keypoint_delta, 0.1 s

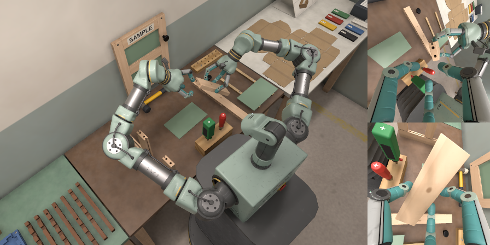R 103 993 841, -57 75 -34, -43 8 90, 54, tips 0 -44 147, 22 21 144, -22 20 144. L -8 897 751, 56 76 34, 52 -64 57, 43, tips 0 30 146, 26 -15 146, -26 -14 146. Base. Camera 1233, -3 84 54, 100 3 0

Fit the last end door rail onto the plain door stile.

R492489481487494508491483476t500514497i499492499m500493499 L514501499518483495501497515t500500500i500500500m500500500 B500500500
